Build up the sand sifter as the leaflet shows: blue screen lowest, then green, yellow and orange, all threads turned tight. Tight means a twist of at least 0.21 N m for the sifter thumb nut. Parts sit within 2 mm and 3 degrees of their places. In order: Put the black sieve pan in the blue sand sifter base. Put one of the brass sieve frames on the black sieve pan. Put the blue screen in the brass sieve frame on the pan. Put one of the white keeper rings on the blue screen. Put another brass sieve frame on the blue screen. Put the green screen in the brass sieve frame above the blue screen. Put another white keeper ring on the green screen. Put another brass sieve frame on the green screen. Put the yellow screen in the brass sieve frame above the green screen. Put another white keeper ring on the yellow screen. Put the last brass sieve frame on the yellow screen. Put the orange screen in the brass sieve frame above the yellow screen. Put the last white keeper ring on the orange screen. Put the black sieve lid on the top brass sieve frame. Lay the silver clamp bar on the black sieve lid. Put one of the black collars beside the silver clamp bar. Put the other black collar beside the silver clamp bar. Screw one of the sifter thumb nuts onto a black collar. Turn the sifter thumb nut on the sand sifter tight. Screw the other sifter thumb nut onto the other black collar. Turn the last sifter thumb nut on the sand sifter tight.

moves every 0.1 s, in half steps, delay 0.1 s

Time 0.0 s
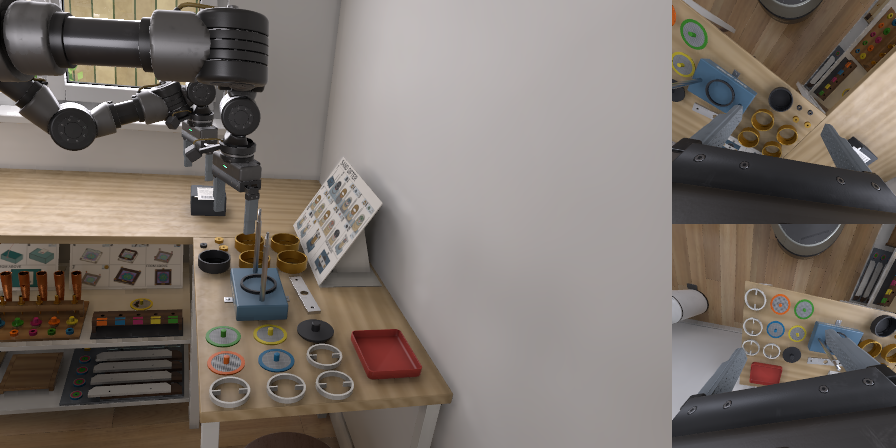C523 R463615507500600500438500579110e466526450 L425626602500600500438500579110e358595573

hold
B504500497
B513500489
B525499477
R507504502 B537499466
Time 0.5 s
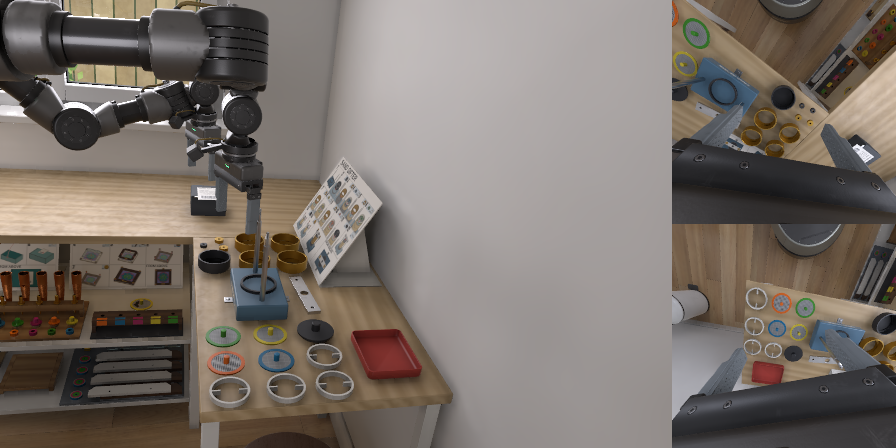C523 R464615506500600500439500579110e468526450 L427625602500600500439500579110e360595574

L511506501 B548498459
B554498453
R504502499 B559497448
L500498497 B560497447
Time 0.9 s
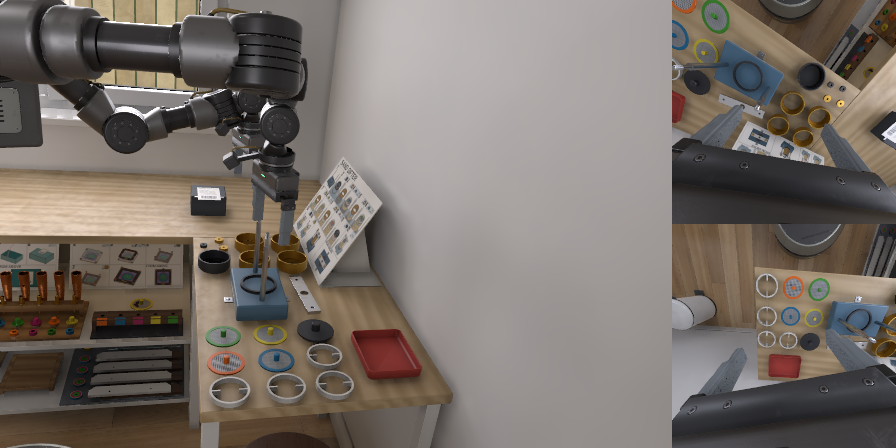C523 R485616498500600500451500587110e478526443 L462626598500600500451500587110e386595579

B557497450
B551498455
R499500499 B544498462
B535499470
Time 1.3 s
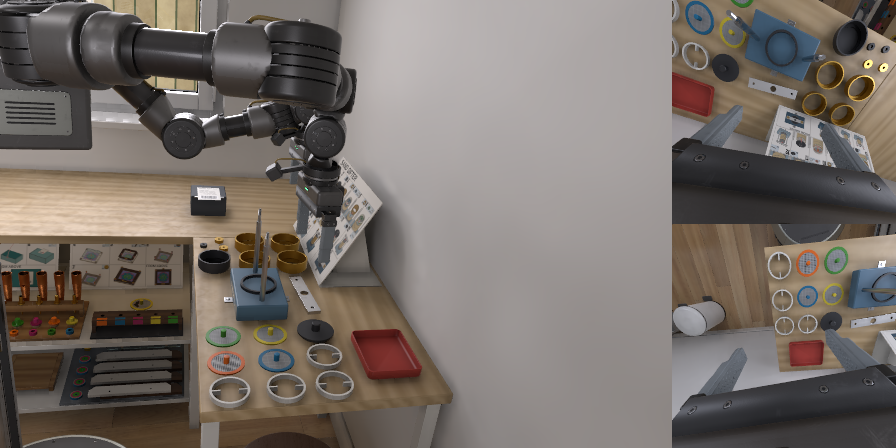C523 R503616488500600500463500593110e490526433 L494626590500600500463500593110e420595581

B522499482
R493496504 L490496504 B509500492
R490494504
hold
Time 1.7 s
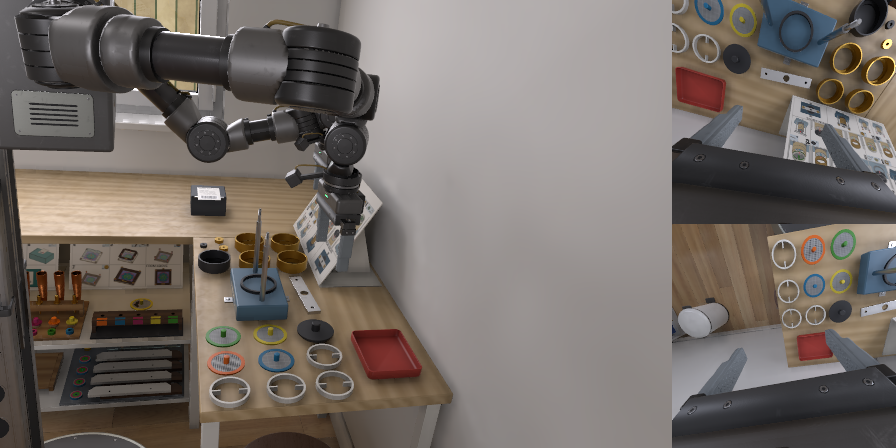C523 R511616483499600500469500595110e495526428 L508626585499600500468500595110e434595581

hold
hold
hold
hold
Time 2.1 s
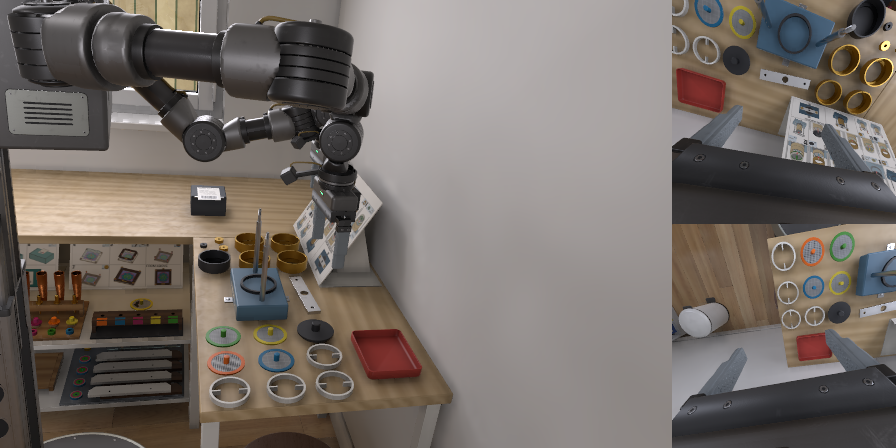C523 R510615483500600500469500595110e495526429 L507626585500600500468500595110e434595581

hold
hold
hold
hold
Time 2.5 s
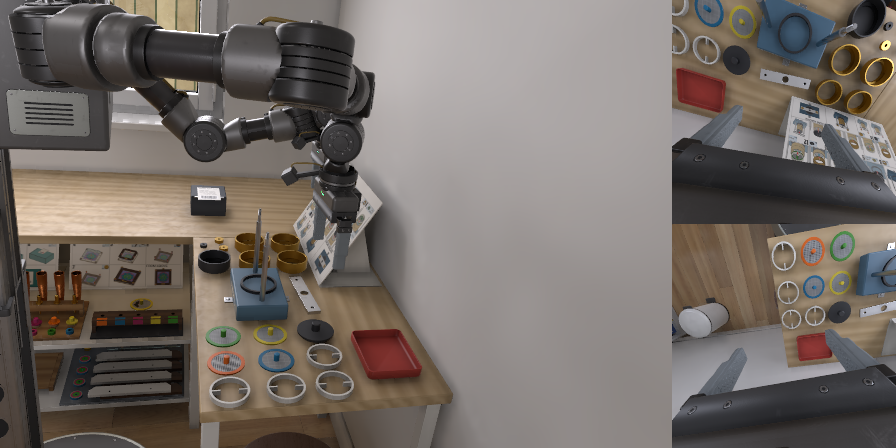C523 R510615483500600500469500595110e495526429 L507625585500600500469500595110e434595580

hold
L506500500501500499500
L513494502507502493500
L522488504514504485500
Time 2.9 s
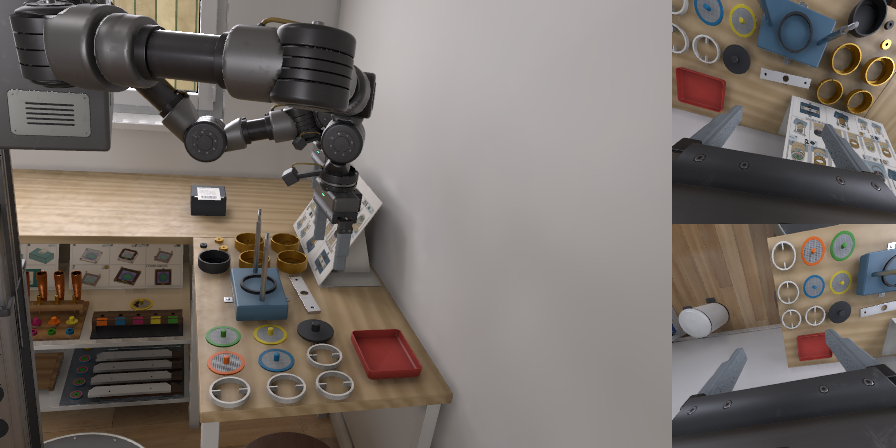C523 R510616483500600500469500595110e495526428 L508626585501600501469499595110e434595581

L538480504518506478500
L552476499523510472500
L564470488526514463500
L567468473528520459500e506492522
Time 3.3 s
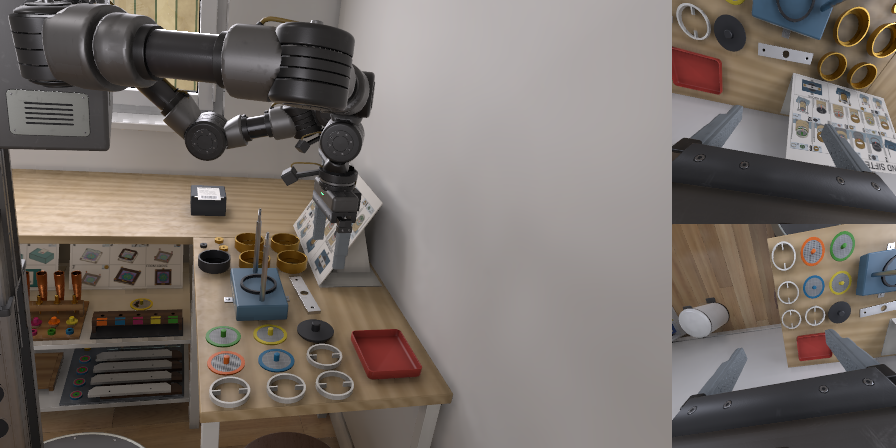C523 R510615483500600500469500595110e495526428 L516621585517597515473490596110e435595584

L564468457525526456500e507488526
L559468440520534456500e506486534
L548468434515542457500e505484549
L536460439515548457500e507476566
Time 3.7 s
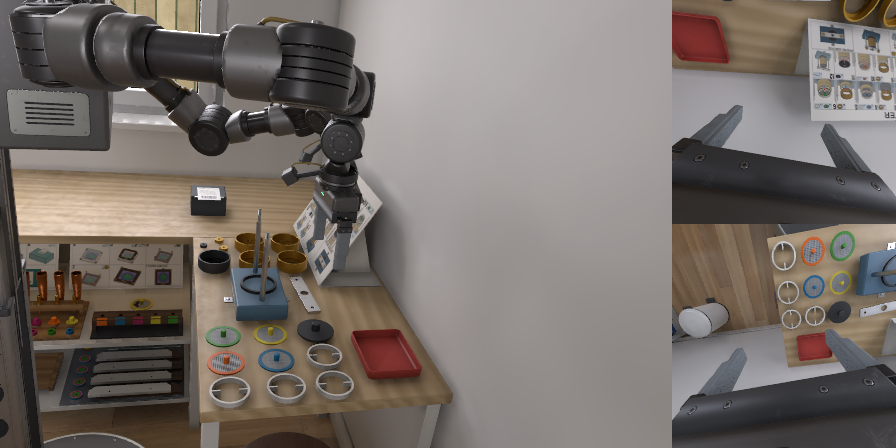C523 R510615483500600500469500595110e495526429 L529615576548584524487480597110e436592589

L521448452515554460500e507464590
L502444466518560466500e506448609
L473460478519562476500e500436620
L438494490519562491500e489430624
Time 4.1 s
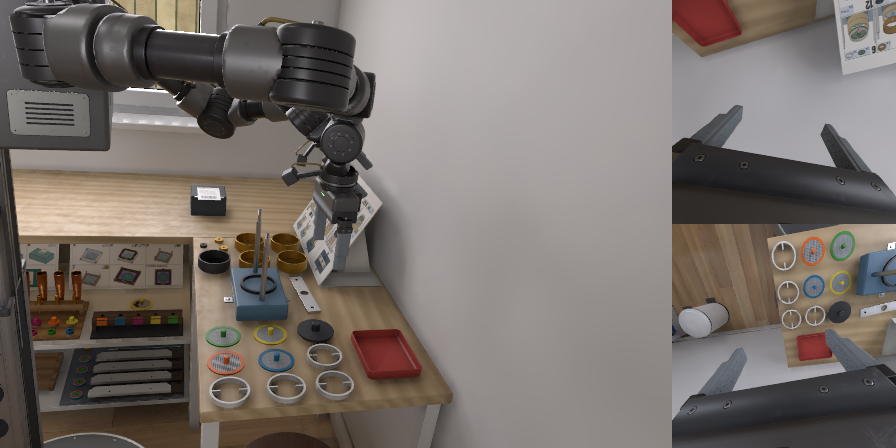C523 R510616483500600500469500595110e495526428 L532605567575566510517467593110e437585605

L406532508518558508500e480426619
L376564532518554524500e470422614
L352586559519544537500e463422610
L332592584518534548500e457420602
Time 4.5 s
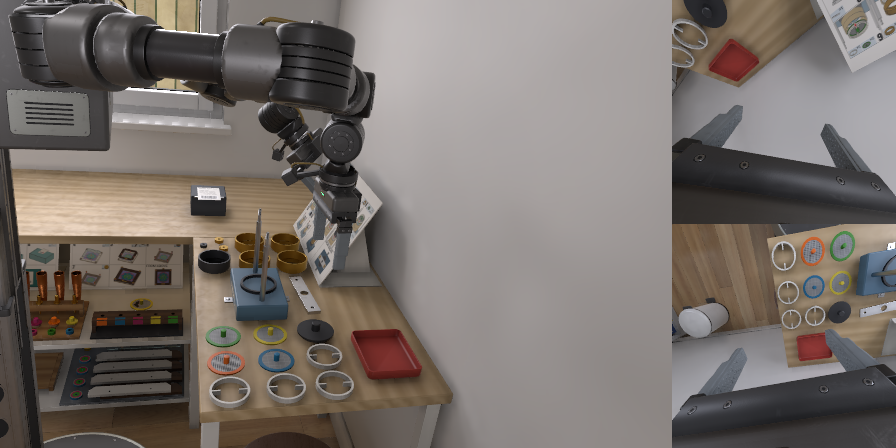C523 R510615483500600500469500595110e495526429 L512613570570571491552459575110e434571629

L316590603518524554500e450426592
L309580613516516558500e447432579
L310564611513508558500e446440566
L315546605512502556500e448446556
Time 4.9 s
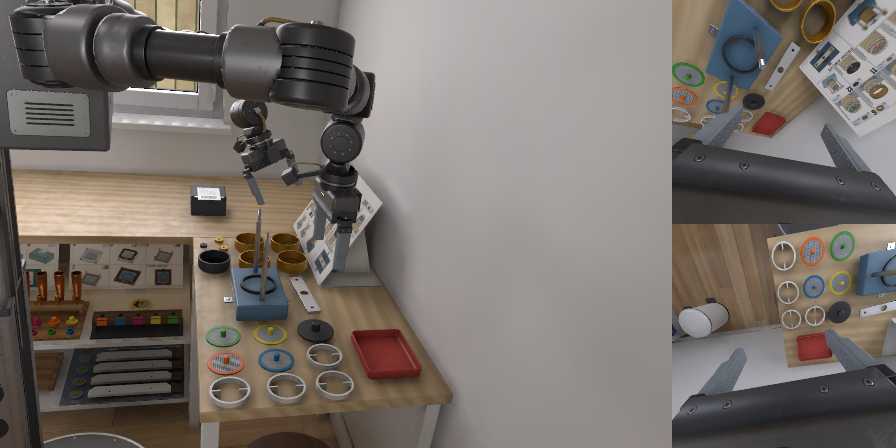C523 R510615483500600500469500595110e495526428 L476630589540591491574473561110e424557648

L328532593512498550500e452456548
L354518576509496543500e460460536
L382508559506494534500e466468528
L415502540506496524500e478480517
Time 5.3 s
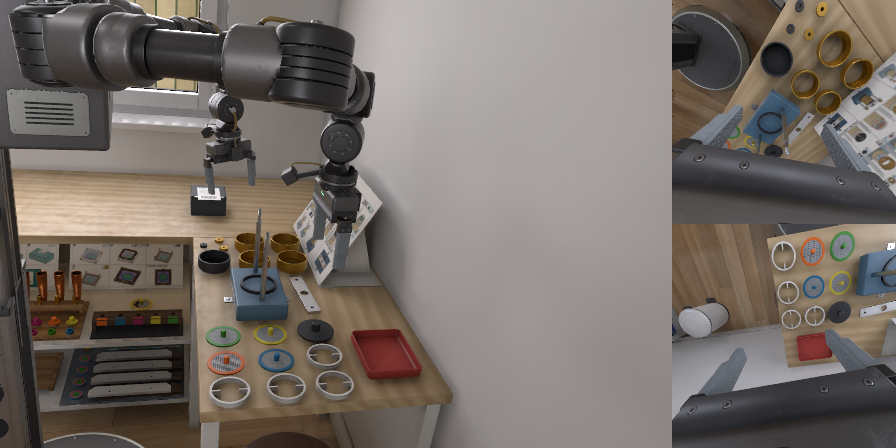C523 R510615483500600500469500595110e495526429 L445636607510599498579494562110e414548658

L447500525503498516500
L477500510502500509500
hold
hold
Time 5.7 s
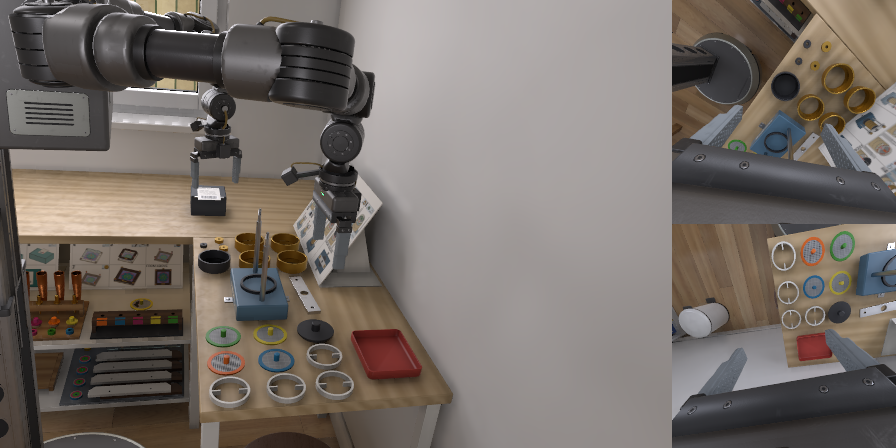C523 R510615483500600500469500595110e495526429 L435636611500600500578500563110e410545661

hold
hold
R500502500 L500502500
R500508500e500510500 L500510500e500508500
R500520500e500522500 L500520500e500520500
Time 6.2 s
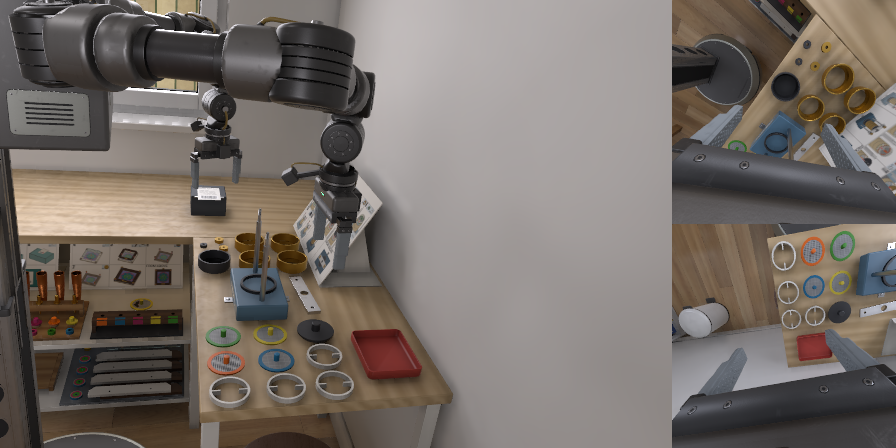C523 R510615483500600500469500595110e495526429 L435636611500600500578500563110e410545661

R500534500e500532500 L500532500e500532500
R500544500e500542500 L500542500e500542500
R500552500e500550500 L500554500e500550500
R500556500e500554500 L500558500e500554500
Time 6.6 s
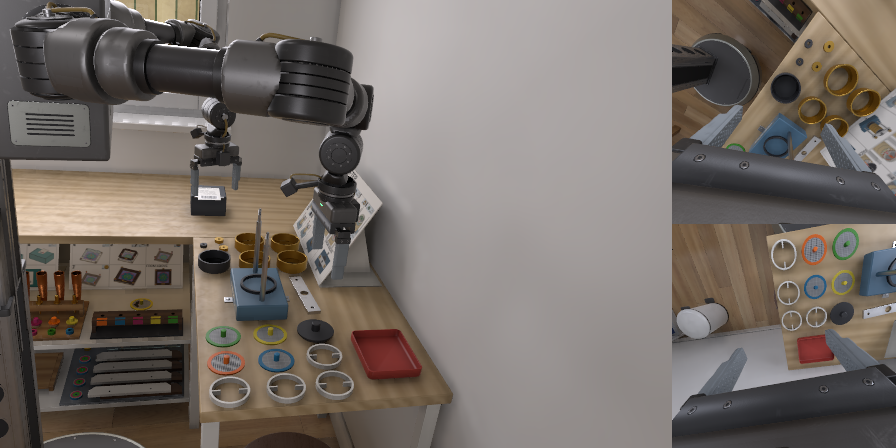C523 R510622483500600500469500595110e495532429 L435642611500600500578500563110e410551661

R500554500e500552500 L500554500e500552500
R500552500e500550500 L500550500e499552501
R500548500e500550500 L500548500e499550501
R500546500e500548500 L500546500e500548500
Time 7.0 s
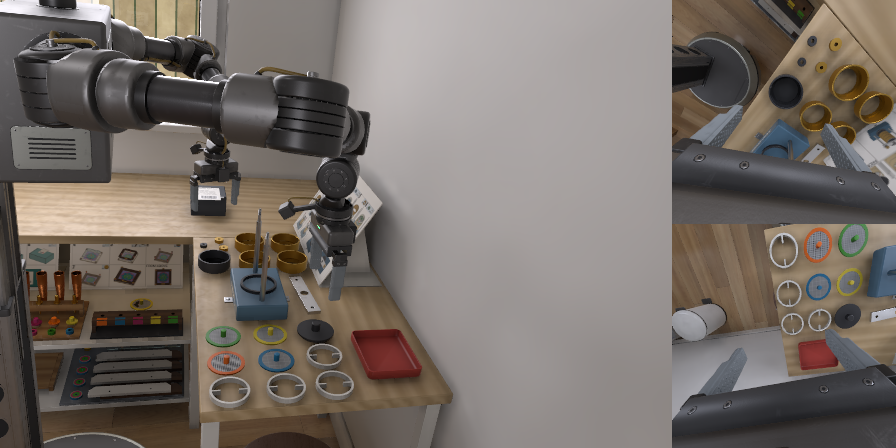C523 R510631483500600500469500595110e495542429 L435652611500600500578500563110e410562661

R500546500e500546500 L500544500e500546500
R500546500e500546500 L500546500e500546500
R500546500e500548500 L499546499e500546500
R500544500e500546500 L500546500e500546500
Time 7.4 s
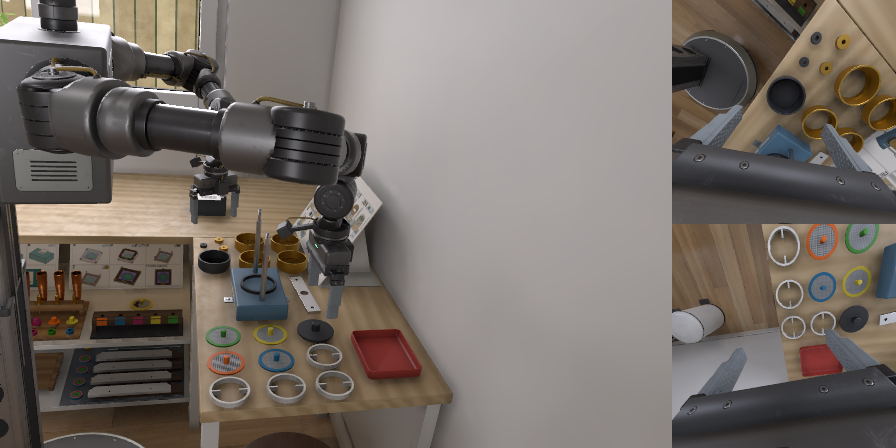C523 R510642483500600500469500595110e495552429 L435663611500600500578500563110e410571661

R499546499e500546500 L500546500e500546500
R499544499e500544500 L500544500e500544500
R499542501e500542500 L500540500e500542500
R500544500e500544500 L500542500e500544500
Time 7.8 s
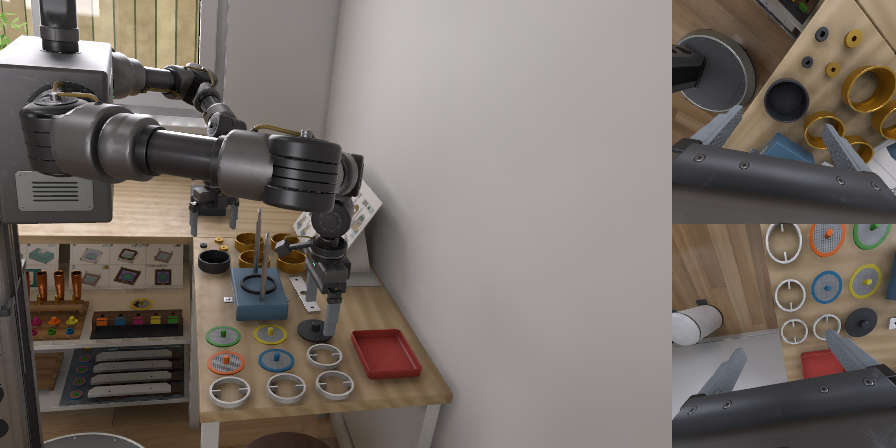C523 R510652483500600500469500595110e495561429 L435672611500600500578500563110e410581661

R500546500e500546500 L500546500e500546500
R500542500e500544500 L500542500e500542500
R500532500e500536500 L500534500e500536500
R500522500e499526499 L499522499e501526501
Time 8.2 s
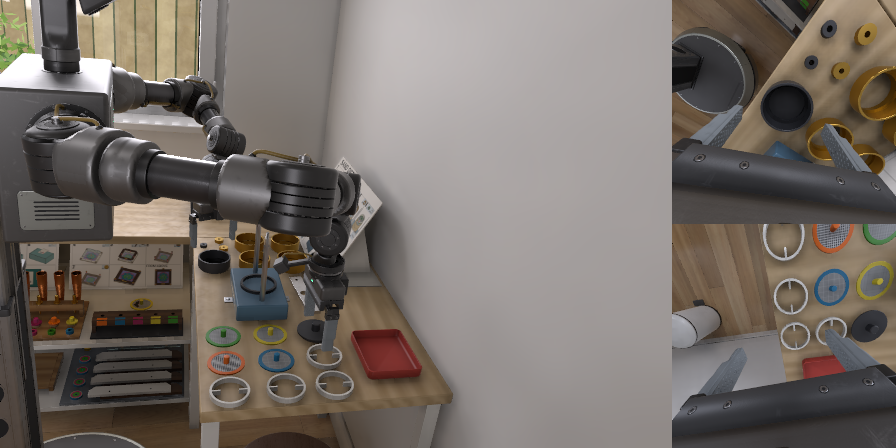C523 R510660483500600500469500595110e495570429 L435681611500600500578500563110e410589661

L499510499
hold
hold
hold
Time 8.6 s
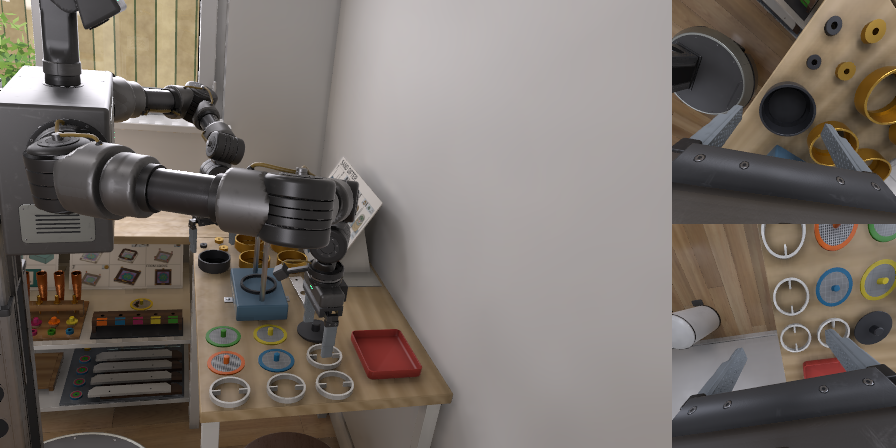C523 R510663483500600500469500595110e494573428 L435683611500600500578500563110e410593661

hold
hold
R489510512500492500500e503496513 L501498501500524500500e507478499
R480522526500480500500e508494530 L501494501500550500500
R470538542500456500500e513504545 L504492502500566500500
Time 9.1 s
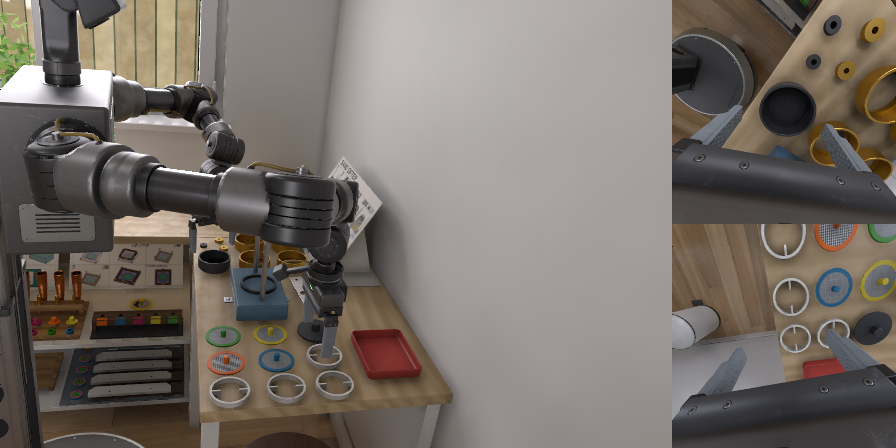C523 R510664484500600500467500594110e495573429 L435683611500600500581500558110e411591661

R464552553500434500500e515518553 L504496502500572500500
R462556557500420500500 L504500504500574500500
R464552553500416500460 L504502504500576500495
R463548552500414500460 L503504503500576500500
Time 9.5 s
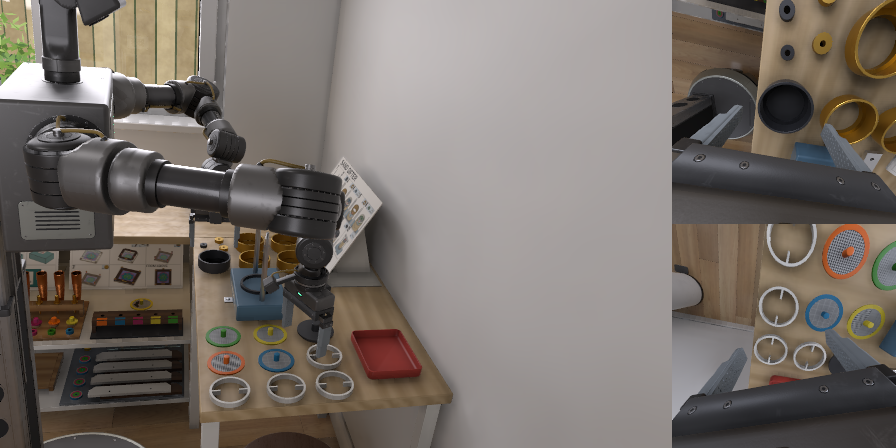C523 R504671492500600500438500579110e497576440 L436682611500600500598500520110e412588660

R463546552500416500460 L503504500500574500500
R460546557500422500460 L500506500500568500500
R461542558501432499460 L500508500500560500500
R467530548501454499460 L500506500500536500500
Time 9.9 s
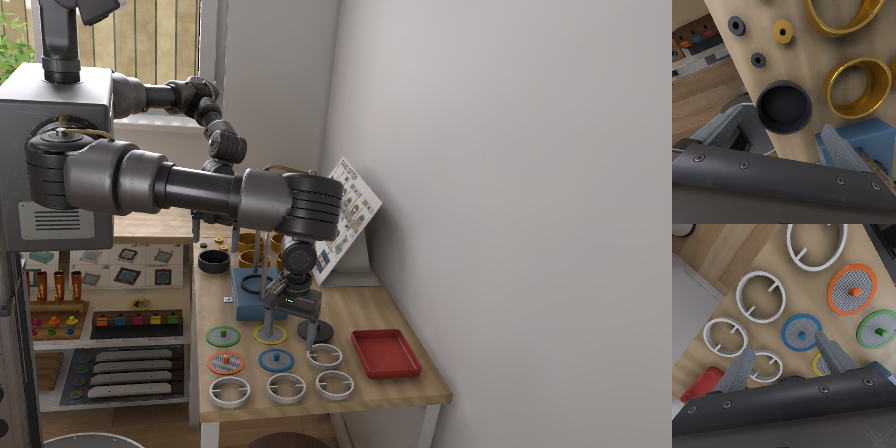C523 R496682504500600499403500525076e499582452 L436683612500600500593500463110e411589660

R478518533500474500467 L500502500500516500500
R489508515
R496504504501498501500
hold
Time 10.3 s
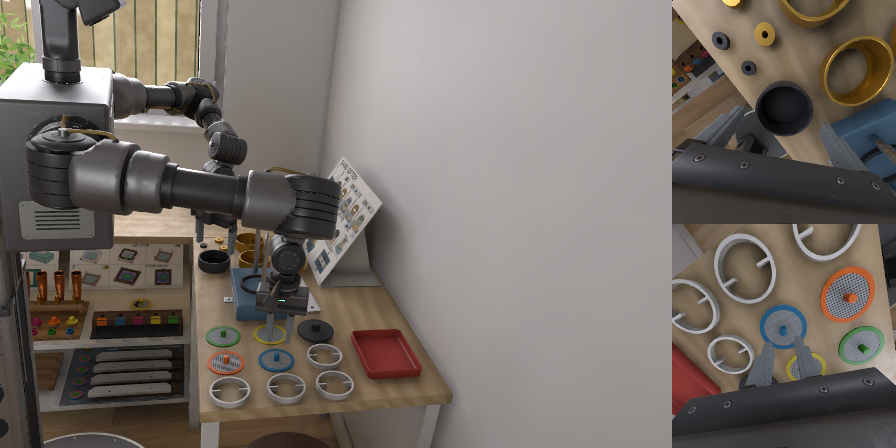C523 R491687511500600499400500502029e499585461 L436684612500600500586500448105e411590660

hold
hold
hold
hold
L500518500e504504499
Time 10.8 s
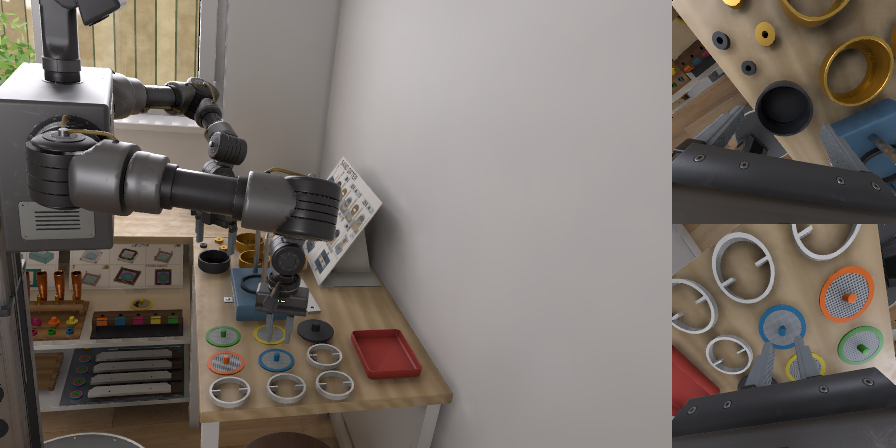C523 R491687511500600500400500502029e499586460 L436684612500600500586500448105e411590660

L500536500e504518496
L500548500
L500548500
L499540501
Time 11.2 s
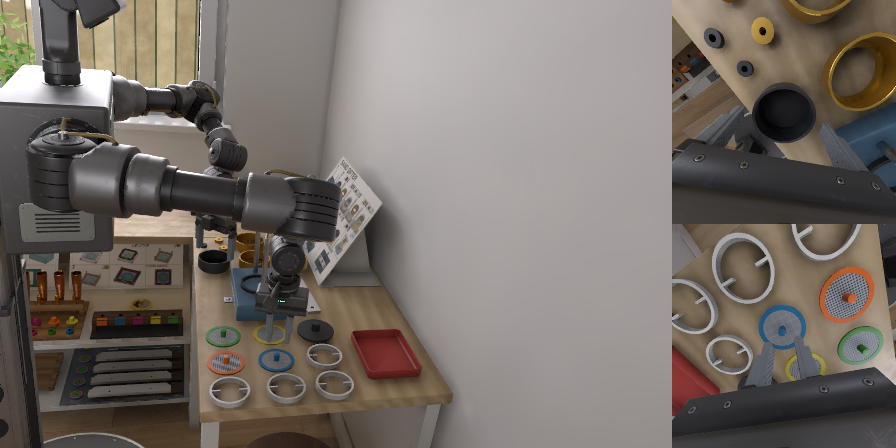C523 R491687511500600500400500502029e499586460 L437688612500600500586500449105e412593660

L499524499500500500476
L500512500
hold
L500502500
